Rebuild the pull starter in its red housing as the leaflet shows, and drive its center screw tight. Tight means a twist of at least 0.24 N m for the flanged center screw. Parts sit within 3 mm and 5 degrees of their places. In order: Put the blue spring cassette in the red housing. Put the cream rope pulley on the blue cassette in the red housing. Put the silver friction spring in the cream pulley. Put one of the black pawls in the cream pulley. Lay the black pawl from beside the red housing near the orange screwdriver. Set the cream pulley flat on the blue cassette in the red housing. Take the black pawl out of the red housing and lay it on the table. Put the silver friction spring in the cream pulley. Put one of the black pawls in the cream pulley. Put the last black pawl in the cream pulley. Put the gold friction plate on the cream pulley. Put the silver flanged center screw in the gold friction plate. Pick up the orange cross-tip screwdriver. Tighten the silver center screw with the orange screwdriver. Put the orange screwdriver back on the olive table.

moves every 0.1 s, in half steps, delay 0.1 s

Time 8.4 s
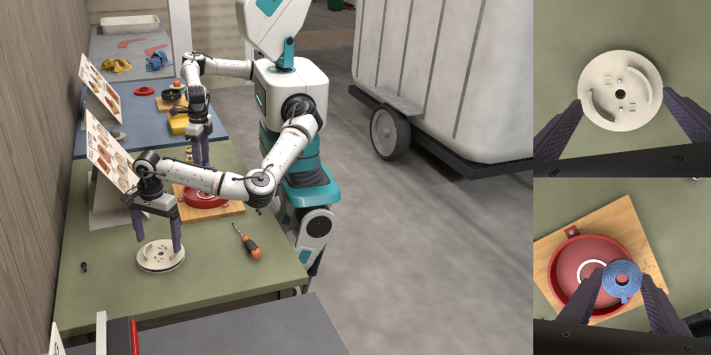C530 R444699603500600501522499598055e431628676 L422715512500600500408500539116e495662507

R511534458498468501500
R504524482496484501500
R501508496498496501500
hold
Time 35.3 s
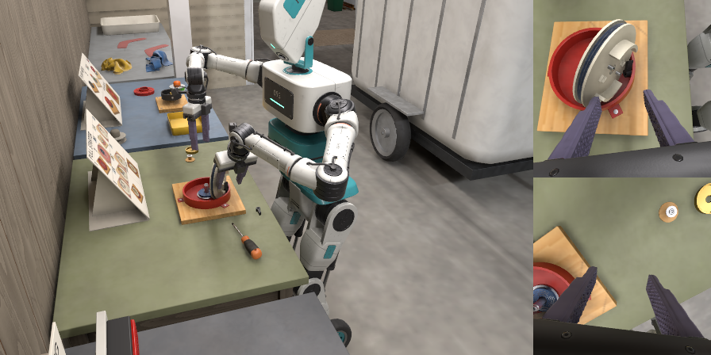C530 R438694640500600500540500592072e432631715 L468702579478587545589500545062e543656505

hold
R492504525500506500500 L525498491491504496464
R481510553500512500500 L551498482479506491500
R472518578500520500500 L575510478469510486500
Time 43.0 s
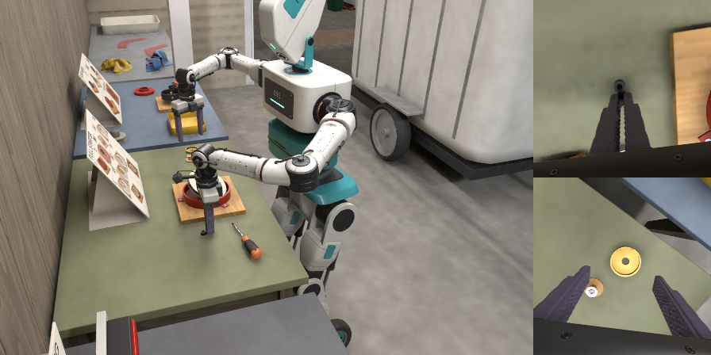C530 R421706685500600504569497572102e458640748 L455724542500600500470500595007e524654511

R541462393515450500500
R542476389515450500500
R539484386513450503500e422468374
R539490386512450505500
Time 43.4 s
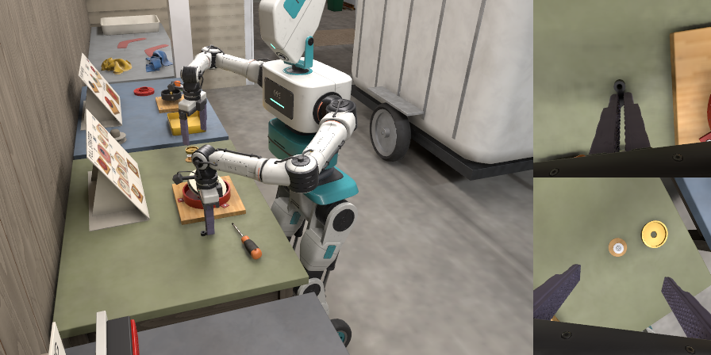C530 R430697663496599514538489592118e439634728 L455724542500600500470500595007e524653511

R541492383510450506500
R541496383508450506500e468478353
R538500382508450508500e487460354
R538502380508450508500e504462354
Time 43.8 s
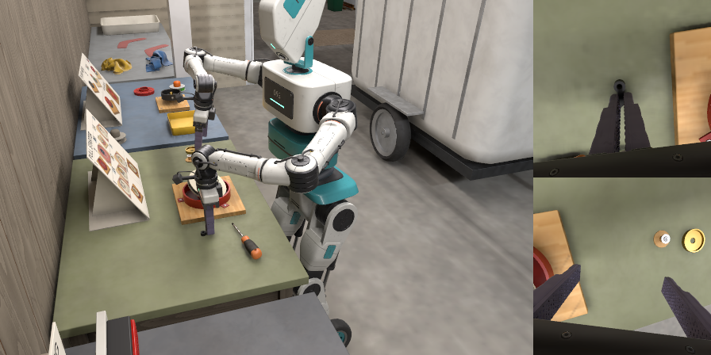C530 R439695637484597519502481598118e428628696 L455724542500600500470500595007e524653511

R538504380507450511500
R535508378505450511500
R533514379505450511500
R530518382503452512500
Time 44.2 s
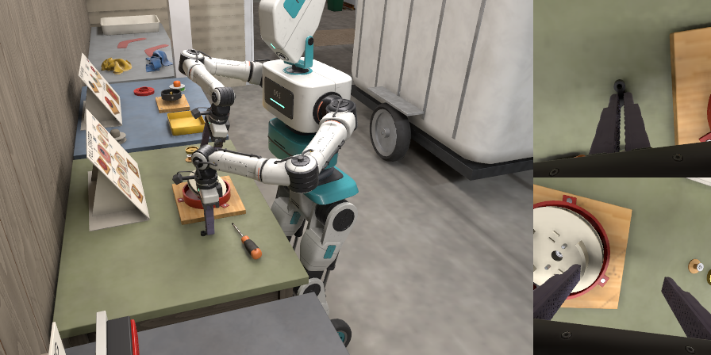C530 R447696611470594518467472590118e431623664 L455724542500600500470500595007e524653511

R519524410500460508500
R507526442500472506500
R498516471
R497506490498496501500
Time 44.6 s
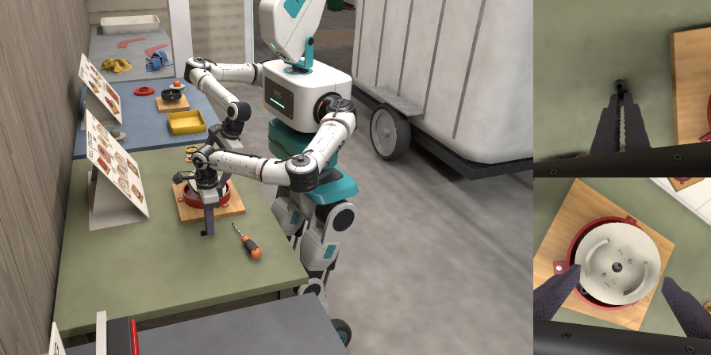C530 R452701591459591510444466576118e439625646 L455724542500600500470500595007e524653511

hold
hold
hold
hold
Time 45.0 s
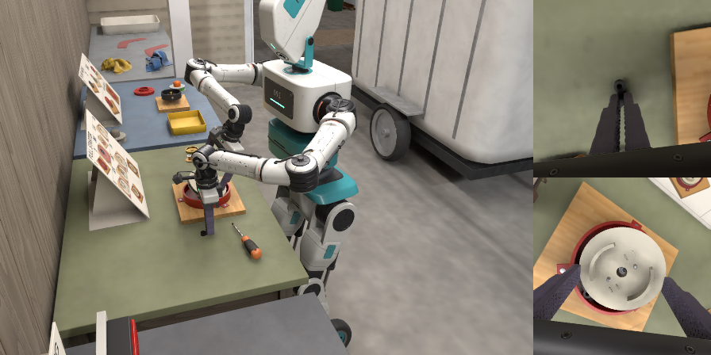C530 R452702590459591509443467575118e439626646 L455724542500600500470500595007e524653511

R498506499498516507500 L500502500500500500517
R496512499499530511500
R494516500500522506500
R490518503
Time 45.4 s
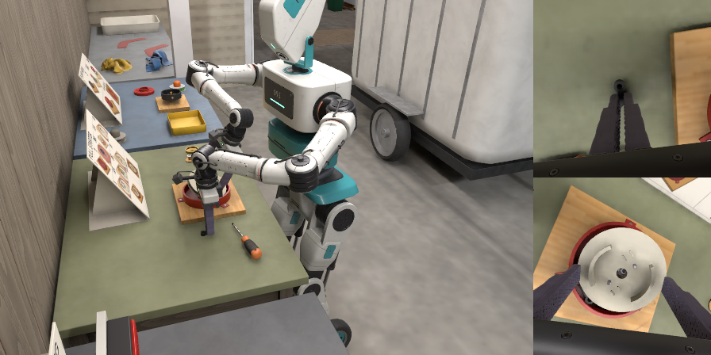C530 R451703590456589514455465582118e441626643 L455724542500600500470500595007e524653511

R490516503
R494512502
R496506501
R498502501
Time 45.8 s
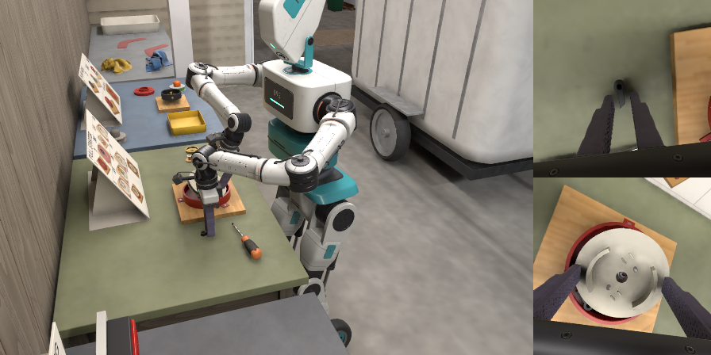C530 R449706591456589514456465583118e440628643 L455725542500600500470500595024e524653511

hold
hold
R500500500500500500468
hold
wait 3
